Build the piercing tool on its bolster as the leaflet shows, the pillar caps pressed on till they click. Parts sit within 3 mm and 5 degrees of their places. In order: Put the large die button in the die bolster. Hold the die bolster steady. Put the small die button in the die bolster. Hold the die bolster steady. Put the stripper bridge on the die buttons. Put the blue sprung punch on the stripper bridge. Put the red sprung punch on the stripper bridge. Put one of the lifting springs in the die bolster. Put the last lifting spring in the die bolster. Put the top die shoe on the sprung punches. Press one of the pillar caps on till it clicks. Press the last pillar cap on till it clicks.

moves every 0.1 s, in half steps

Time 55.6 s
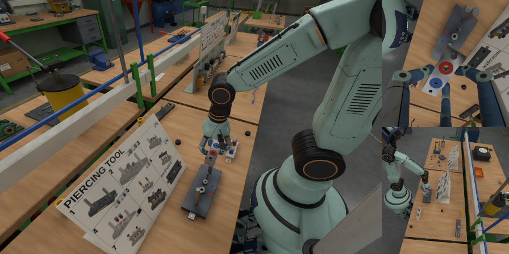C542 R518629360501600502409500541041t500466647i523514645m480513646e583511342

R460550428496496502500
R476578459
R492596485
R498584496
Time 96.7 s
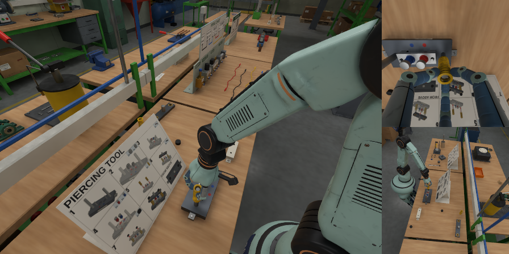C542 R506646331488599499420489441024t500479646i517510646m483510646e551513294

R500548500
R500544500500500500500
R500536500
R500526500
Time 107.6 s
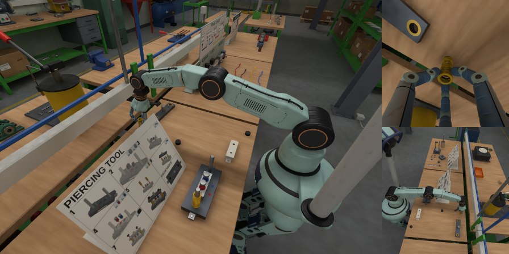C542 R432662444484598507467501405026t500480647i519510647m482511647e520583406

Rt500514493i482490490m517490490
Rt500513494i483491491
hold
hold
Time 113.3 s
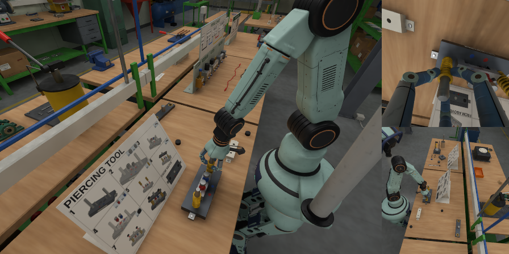C542 R523656368490599510438502422024t500480646i518509646m483510646e569517370

R500504500t500506497i491496496m508495496
Rt500499500i499500500m501500500
Rt500498500i502501500m498501500
Rt500496500i504502500m497502500
Rt500493500i507504500m494504500
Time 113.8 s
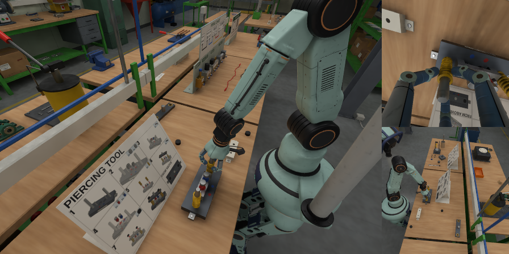C542 R523656368490599510438501422031t500476646i521511646m480512646e569517370

Rt500493500m494504500
Rt500496500i503503500m496502500
hold
R500488500
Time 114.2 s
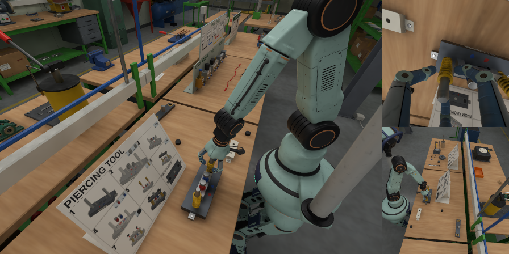C542 R523656368490599510438502422042t500471646i525515647m475514647e569517370

R500468500
R499442504
R493418513
R484420534499504499500
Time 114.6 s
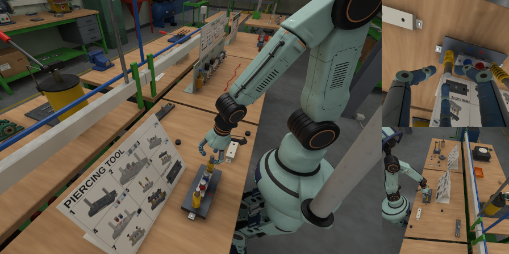C542 R522642370490599510437501422042t500471646i525515647m475514646e581513371

R471444563499506499500
R457470583500508500500t500499500i501500500m499501500
R453490591500510500500
R452498595501510501500
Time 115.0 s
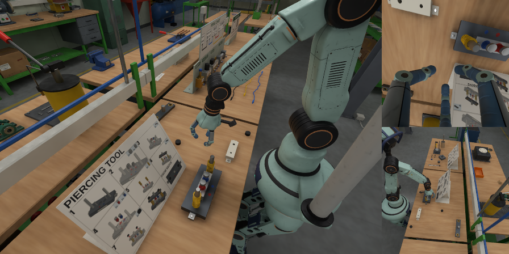C542 R512636388491599508432500426043t500470646i526515647m474515647e582513374

R454500596501508501500
R454500596501508501500
R454502596501510501500
R455502595501510501500t500499500i501501500m499500500
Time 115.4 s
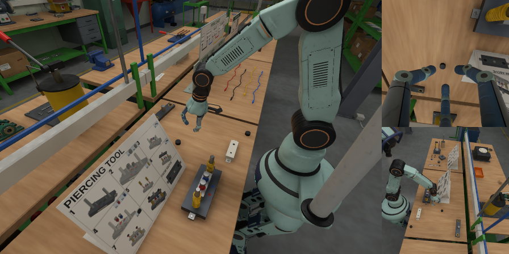C542 R502636409491599508428499431044t500470646i526515647m474515647e572517380

R454502596501508501500
R454502596501508501500
R453502593500510503500
R453502593500510503500
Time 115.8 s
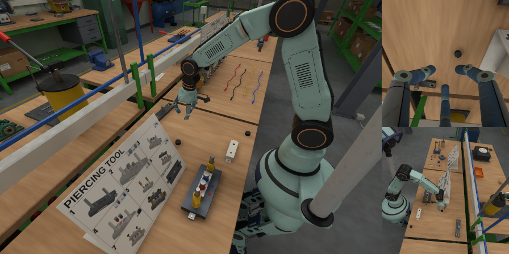C542 R492636429490599508423498436046t500469646i527516647m473515647e562523389

R455502595501510501500
R454500596501510501500
R453500593500508503500
R453500593500508503500t500499500i501500500m499501500
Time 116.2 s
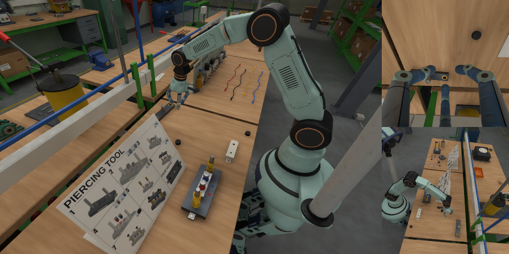C542 R481636450490599508419497441046t500469646i527516647m473515647e553532400

R455502592500508503500
R455504592501508501500
R452506592501508501500
R445516585500508503500t500499500i501501500
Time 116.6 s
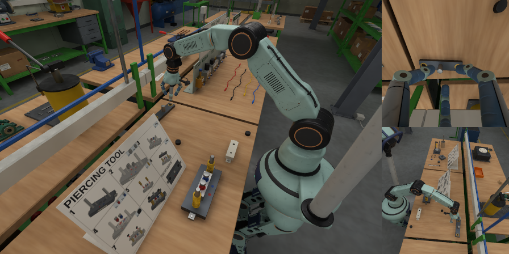C542 R471637470490599508416496446048t500468646i528516647m472516647e544547413

R439534574
R440554559
R450574541
R468576525
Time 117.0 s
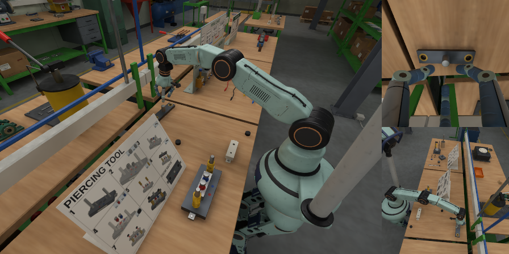C542 R460650482490599508415496447049t500467646i528516647m472516647e534572423

R483562512
R493540502
R499518499
R499506499
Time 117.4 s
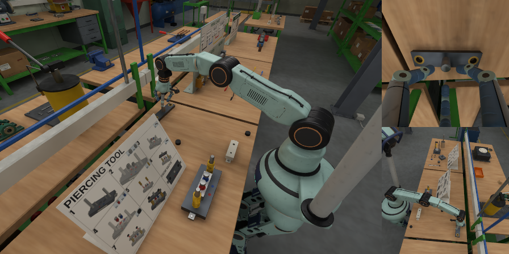C542 R458657483489599508415495447049t500467646i528516647m472516647e532580424

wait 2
R500500500
hold
R500508500
R500522500500502500500
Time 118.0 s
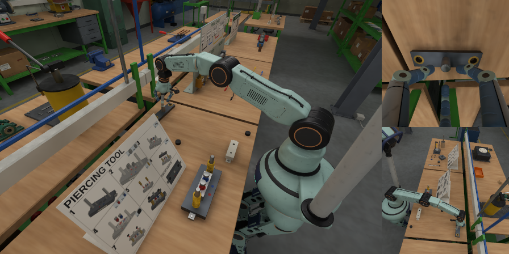C542 R458658483489599509415495447049t500467646i528516647m472516647e532580424

R503534500t500502499i497498499m503498499
R503540500t500506498i492495497m508495497
R500538500t500501500i498499500m502499500
R500534500t500504499i494497498m506497498
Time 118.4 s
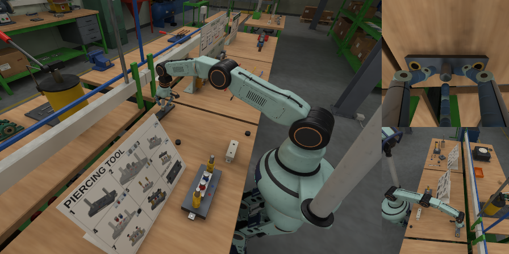C542 R459666483489599509415495448039t500471645i524514645m477513645e532583425

R500524500t500499501i500500501m500500501
R500512500t500505499i494496498m506496498
Rt500500501i500500501m500500501
Rt500505499i494496498m506497498
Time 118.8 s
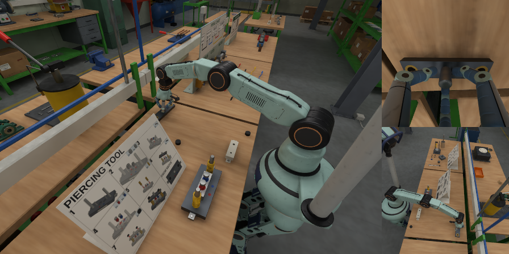C542 R459669483489599509415495448032t500473645i520512645m480511645e531585425

Rt500498501i504503502m495503502
Rt500498501i504503502
Ri505503502
Rt500504501i497498501m503498501
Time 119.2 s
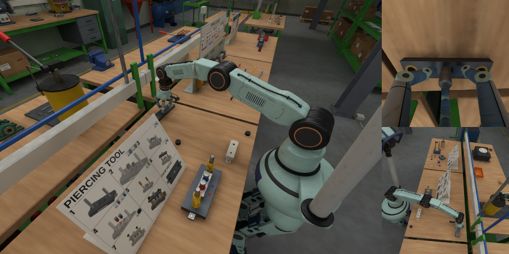C542 R459669483489599509415495448039t500472646i523514647m476514646e531585425

Rm504498500
Rt500505500i495497500m505497500
Rt500506500i495497500m505497500
Rt500506500i495497500
